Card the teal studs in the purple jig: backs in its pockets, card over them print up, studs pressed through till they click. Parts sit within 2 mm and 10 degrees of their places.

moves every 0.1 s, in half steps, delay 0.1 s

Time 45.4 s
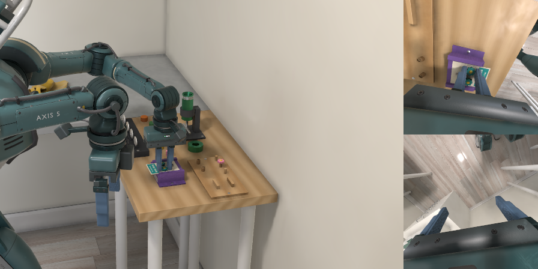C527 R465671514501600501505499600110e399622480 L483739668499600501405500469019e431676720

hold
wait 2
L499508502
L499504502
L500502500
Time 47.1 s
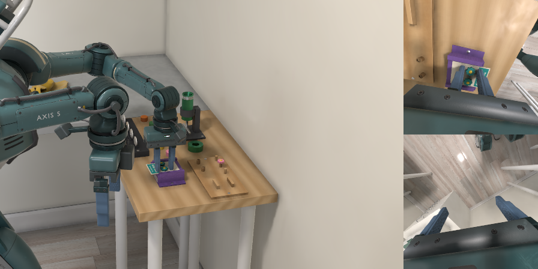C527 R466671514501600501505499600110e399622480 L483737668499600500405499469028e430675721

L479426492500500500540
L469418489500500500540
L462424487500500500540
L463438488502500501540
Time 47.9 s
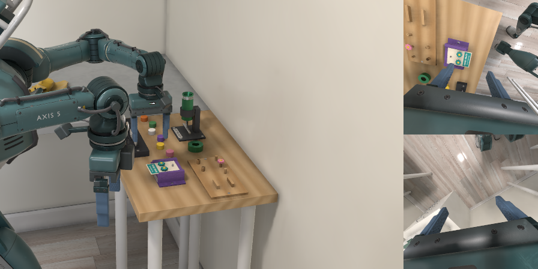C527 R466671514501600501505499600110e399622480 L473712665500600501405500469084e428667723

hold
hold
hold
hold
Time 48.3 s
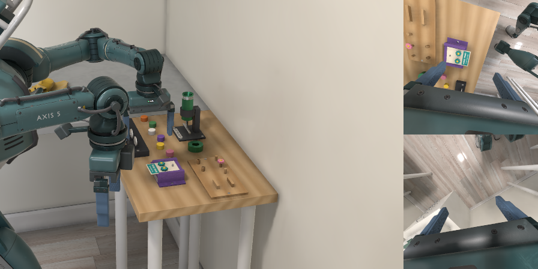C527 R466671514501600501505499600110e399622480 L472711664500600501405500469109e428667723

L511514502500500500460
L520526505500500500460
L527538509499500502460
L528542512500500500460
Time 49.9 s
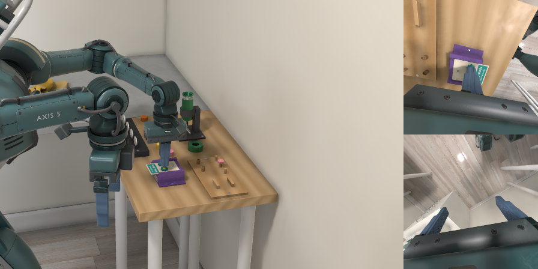C527 R465671514501600501505499600110e399622480 L483735668499600501405499469000e431675721

hold
L500502500
hold
hold
L500506500
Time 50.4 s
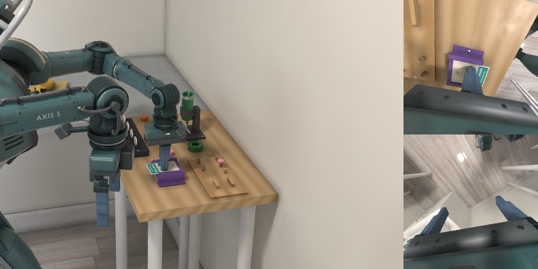C527 R466671514501600501505499600110e399622480 L483737668499600501405500469000e431675720

L500510500
L500516500
L500520500
L500524500
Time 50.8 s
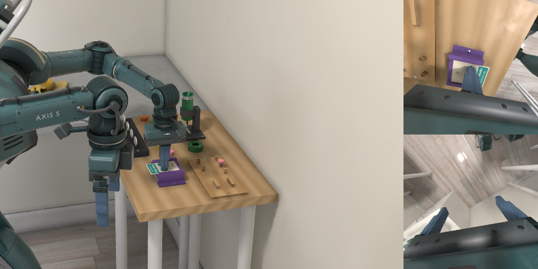C527 R465671514501600501505499600110e399622480 L483737668500600501405500469000e431675720

L500528500
L500530500
hold
hold
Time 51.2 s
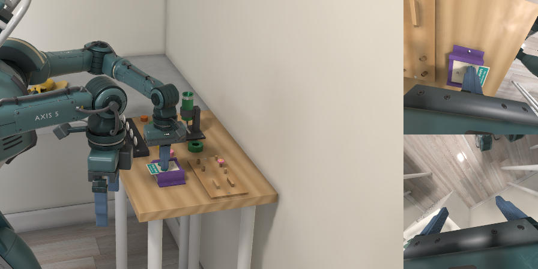C527 R465671514501600501505499600110e399622480 L483737668500600501405501469000e431675720

hold
hold
hold
hold
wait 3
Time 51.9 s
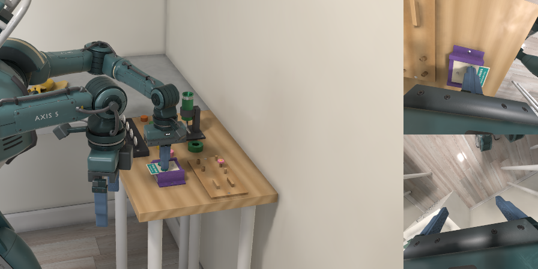C527 R465671514501600501505499600110e399622480 L483737668500600501405500469000e431675720

hold
hold
hold
L497518501
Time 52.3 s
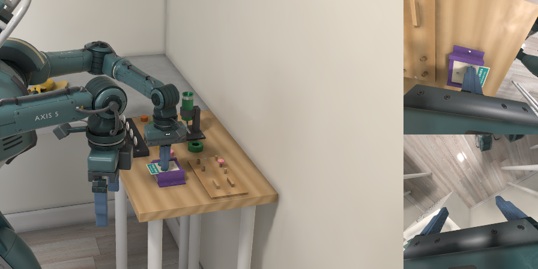C527 R465671514501600501505499600110e399622480 L483737668500600501405500469000e431675720

L497506501
L497490501
L496470500
L488442497
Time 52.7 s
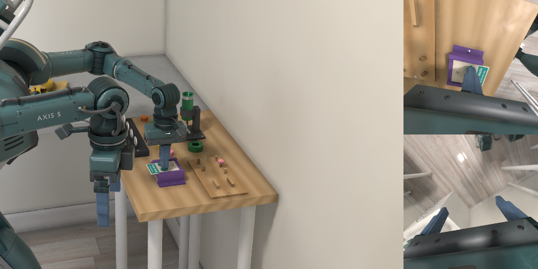C527 R466671514501600501505499600110e399622481 L483734668499600501405499469000e431675721

L477426491500500500540
L468422488500500500540
L463426488500500500540e489472510
L465436489500500500540e494470506
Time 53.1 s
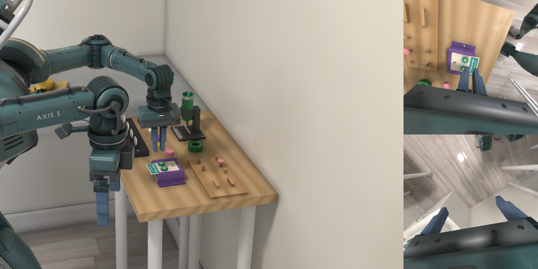C527 R466671514501600501505499600110e399622481 L478721666500600501405500469014e430671722

L473450491500500500540
L481468493502500501540
L489480496499500502540
L495492497499500502540
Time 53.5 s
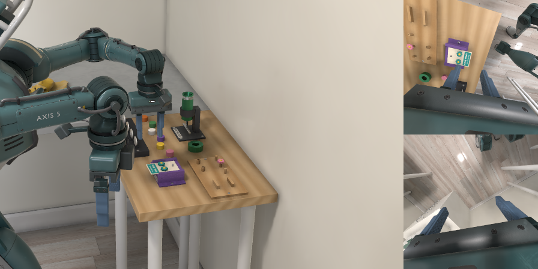C527 R465671514501600501505499600110e399622481 L472711664499600501405500469054e428666723

L500498500500500500540
L500500500500500500540
L500500500500500500538
hold
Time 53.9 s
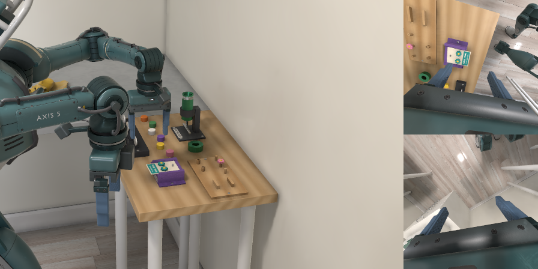C527 R466671514501600501505499600110e399622481 L472710664499600501405500469086e428666723

hold
hold
hold
hold
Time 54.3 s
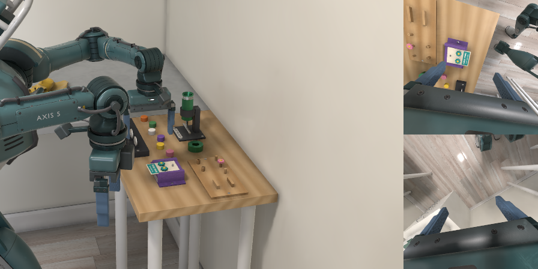C527 R466671514501600501505499600110e399622481 L472710664499600501405500469110e428666723

hold
hold
hold
hold
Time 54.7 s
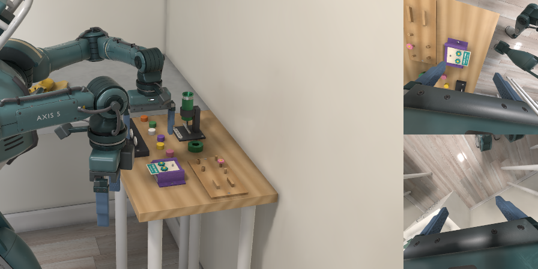C527 R466671514501600501505499600110e399622481 L472710664499600501405500469110e428666723

hold
hold
hold
hold
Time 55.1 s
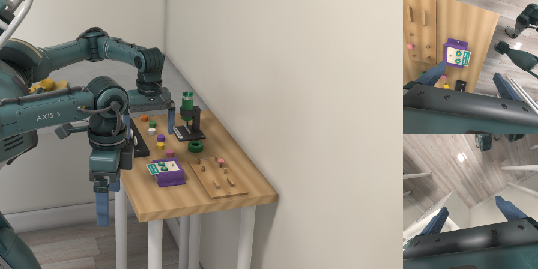C527 R466671514501600501505499600110e399622481 L472710664499600501405500469110e428666723

done
